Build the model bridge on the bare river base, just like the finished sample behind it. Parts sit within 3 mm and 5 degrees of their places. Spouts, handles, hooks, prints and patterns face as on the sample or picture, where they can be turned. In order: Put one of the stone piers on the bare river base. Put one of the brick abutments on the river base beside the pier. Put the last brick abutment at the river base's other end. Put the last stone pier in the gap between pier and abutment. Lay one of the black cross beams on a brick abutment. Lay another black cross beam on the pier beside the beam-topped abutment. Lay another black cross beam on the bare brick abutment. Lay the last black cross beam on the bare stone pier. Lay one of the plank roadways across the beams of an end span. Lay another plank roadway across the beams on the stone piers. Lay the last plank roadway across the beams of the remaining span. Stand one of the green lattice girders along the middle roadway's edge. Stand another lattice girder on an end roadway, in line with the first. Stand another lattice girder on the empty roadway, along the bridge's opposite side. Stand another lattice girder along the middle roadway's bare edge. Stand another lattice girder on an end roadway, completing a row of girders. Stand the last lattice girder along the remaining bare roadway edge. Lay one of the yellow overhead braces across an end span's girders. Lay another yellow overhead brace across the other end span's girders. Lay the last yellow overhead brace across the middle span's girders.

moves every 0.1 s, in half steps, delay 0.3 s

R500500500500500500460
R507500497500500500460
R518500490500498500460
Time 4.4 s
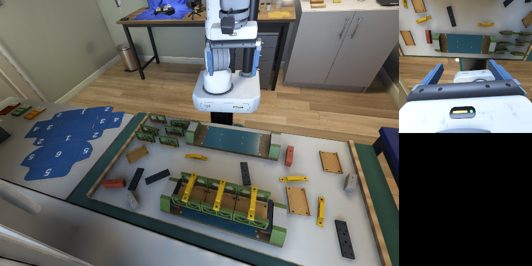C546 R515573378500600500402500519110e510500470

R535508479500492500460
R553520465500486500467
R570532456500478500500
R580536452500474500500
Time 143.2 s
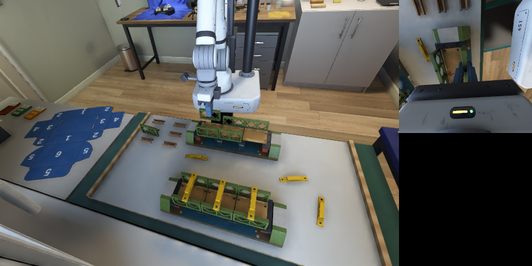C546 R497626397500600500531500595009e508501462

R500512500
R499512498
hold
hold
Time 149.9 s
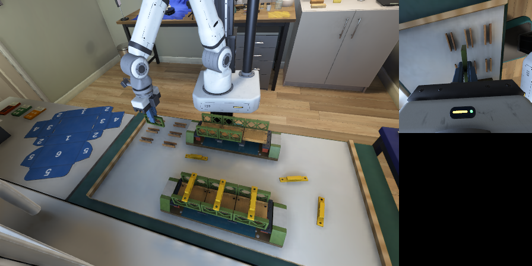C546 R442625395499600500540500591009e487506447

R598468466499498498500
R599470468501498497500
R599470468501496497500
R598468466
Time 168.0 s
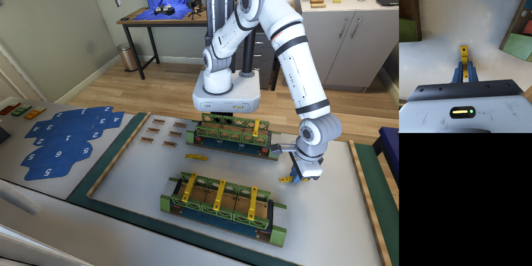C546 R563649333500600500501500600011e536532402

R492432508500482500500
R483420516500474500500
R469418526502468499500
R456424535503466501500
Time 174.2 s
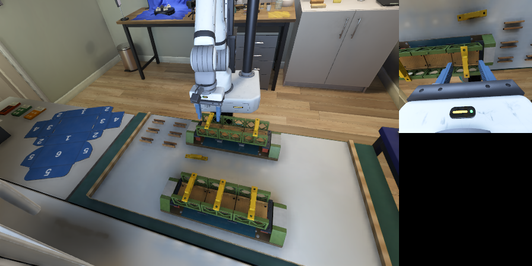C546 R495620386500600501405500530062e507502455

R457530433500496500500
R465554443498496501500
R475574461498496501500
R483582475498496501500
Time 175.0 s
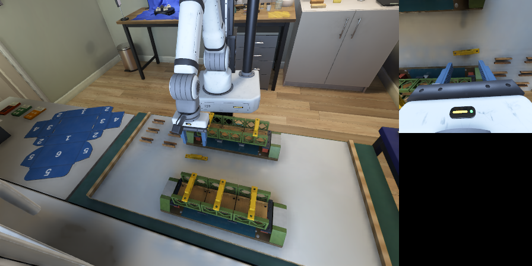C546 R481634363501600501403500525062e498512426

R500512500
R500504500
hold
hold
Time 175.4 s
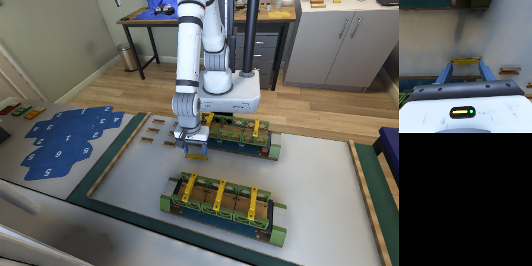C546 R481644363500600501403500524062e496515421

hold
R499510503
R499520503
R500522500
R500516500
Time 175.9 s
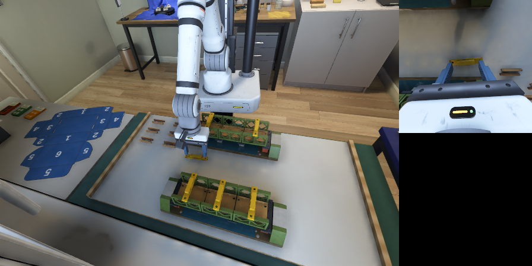C546 R481644363500600500403500524062e496515421

hold
hold
hold
R500500500501500502476
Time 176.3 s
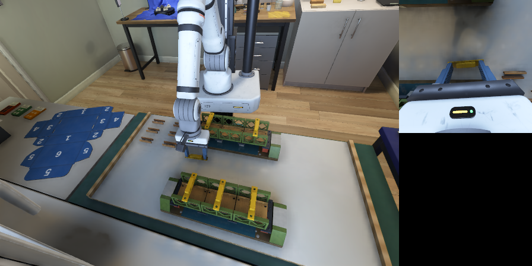C546 R481648363500600501403500524062e496516419

hold
R500500500500500500500
hold
hold
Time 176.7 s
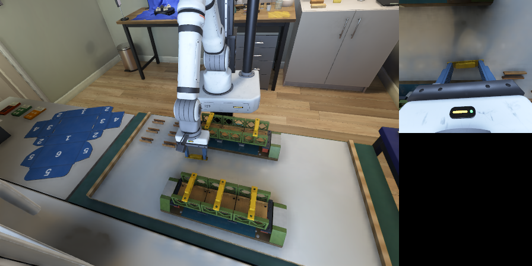C546 R481648363500600501403499524051e496516418

hold
R500498500
R500496500
R500486500500498500500
R500472500500496500500
R503458501500488500500
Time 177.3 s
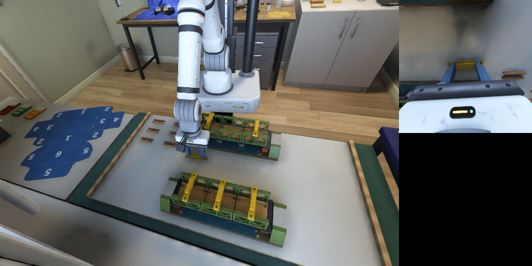C546 R481648363500600501403500524046e496516418

R503452501500478500500
R503450503500472500500
R506450504500466500500
R508450503500464500500
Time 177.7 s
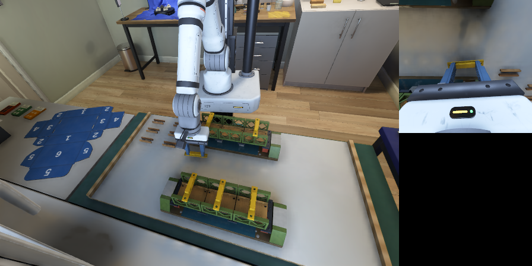C546 R481641363500600501401500517046e497513424

R509450505502464499500
R511452506502464499500
R516454506500464500500
R519456509500464500500
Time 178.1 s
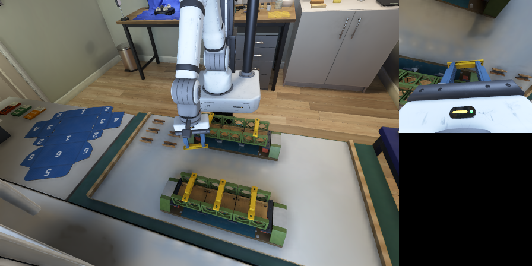C546 R482630364500600501400500492046e500509431

R522458512500464500500
R528462515500464500500
R535468516500464500500
R538474519500464500500
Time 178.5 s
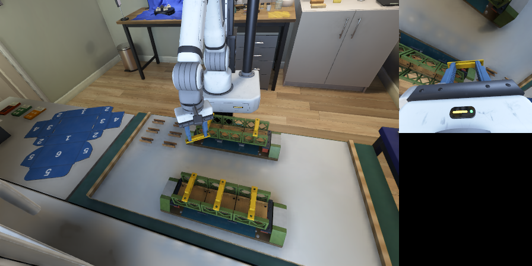C546 R486620365500600501406500465046e503506439

R541482522502464499500
R543490521502464499500
R545496520499464498500
R544498523499464498500
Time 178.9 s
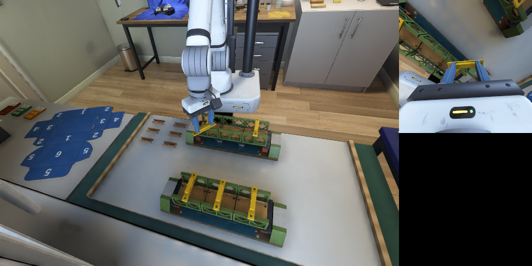C546 R493614369499600501420500440046e506503446

R543500521500464500500
R545504520500464500500
R545504520500464500500
R544506523502468499500
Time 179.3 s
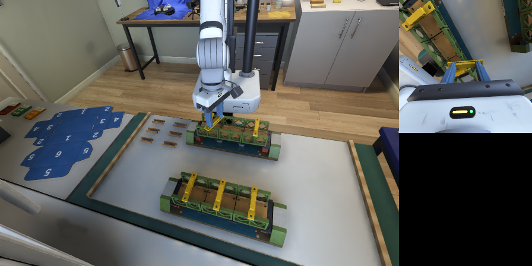C546 R503613374500600500439500421046e509502451

R543510521502472499500
R535516516499478498500
R522520511499488498500
R509516505
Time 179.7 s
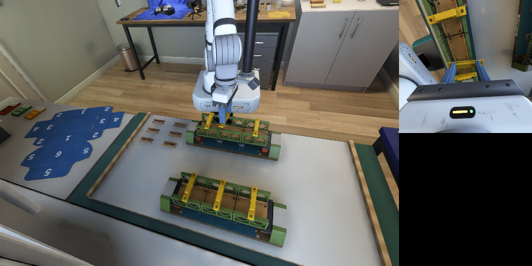C546 R512614378499600501459500409046e510502454

R503508501
hold
hold
hold
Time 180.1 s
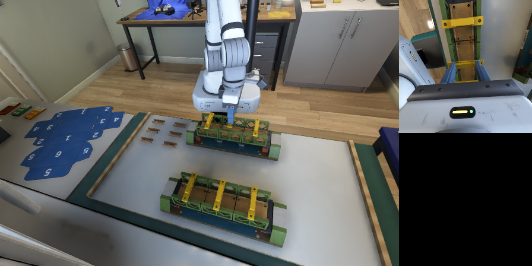C546 R517618381500600501469501405046e511502454

hold
R499512498
R499522498498500501500
R500522500
R501516502
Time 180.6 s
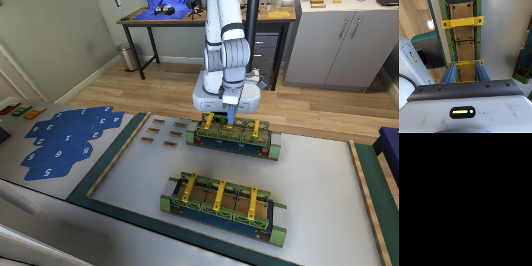C546 R517618381500600501469501405046e511502453

R500512500
R500512500
hold
hold
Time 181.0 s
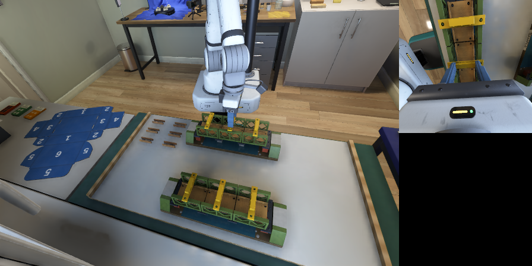C546 R517622381500600500469500405046e512502451

hold
R500514500
R500524500
R500526500
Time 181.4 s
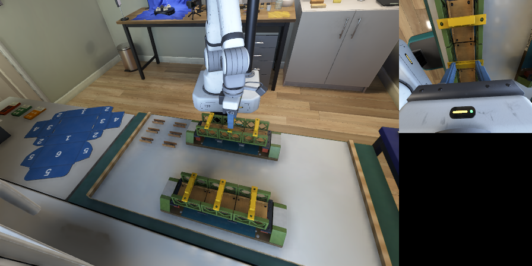C546 R517623381500600500469500405046e512502450

R499524498
R500514500
R500502500
R500500500
hold
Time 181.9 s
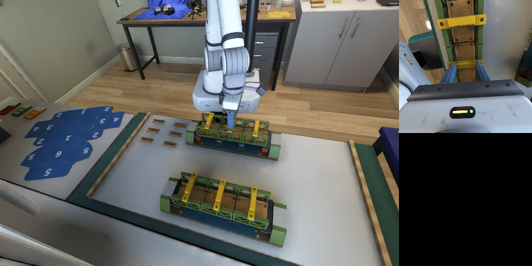C546 R517623381500600500469500405046e512502450

hold
R500500500500500500510
R500500500500500500505
hold
hold
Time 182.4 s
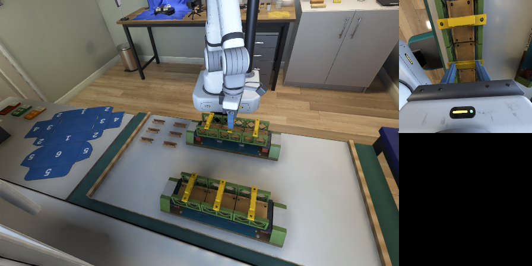C546 R517623381500600500469500405046e512502450

R500496500
R500488500
R498482501
R498480501
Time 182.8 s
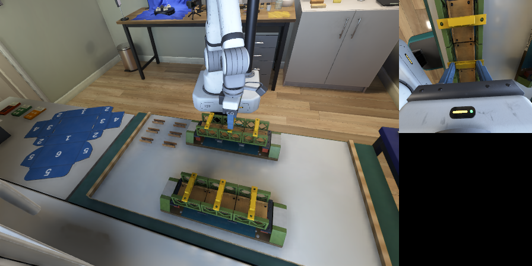C546 R517623381500600500469500405051e512502450

R500484500
hold
hold
hold
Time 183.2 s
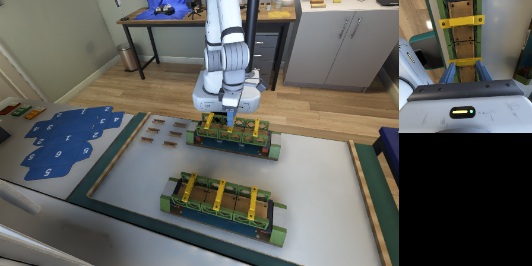C546 R517619381500600500469500405051e511502453

R499464503500500500540
R499428509500500500540
R498414520500500500540
R498420527502500499540
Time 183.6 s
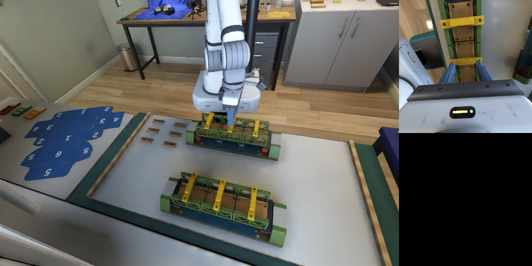C546 R517619381500600500469500405051e511502453

R498432527502500499540
R498444527500500500540
R498462520500500500532
R499478513
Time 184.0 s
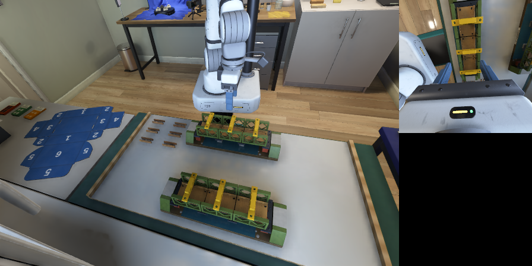C546 R516599386500600500469500405078e510500470

R500492504
hold
hold
hold
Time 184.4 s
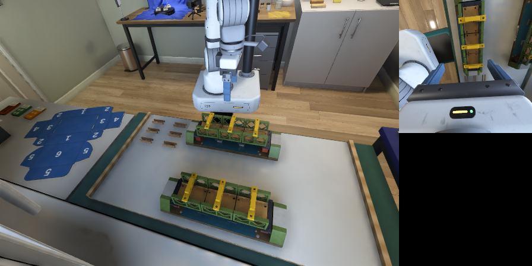C546 R516593389500600500469500405109e510500475

hold
hold
hold
hold
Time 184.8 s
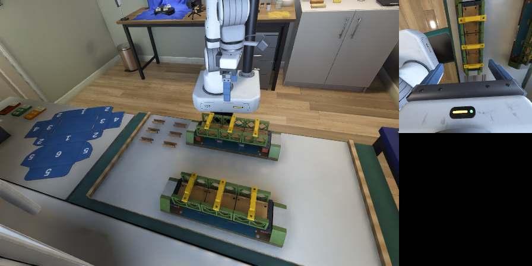C546 R516593389500600500469500405110e510500475

hold
hold
hold
hold
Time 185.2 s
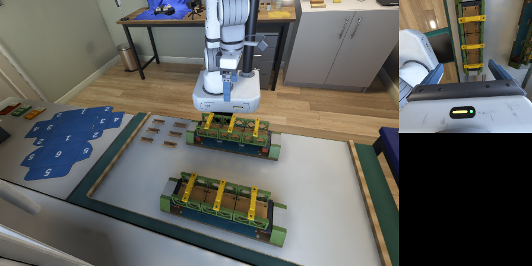C546 R516593389500600500469500405110e510500475

done
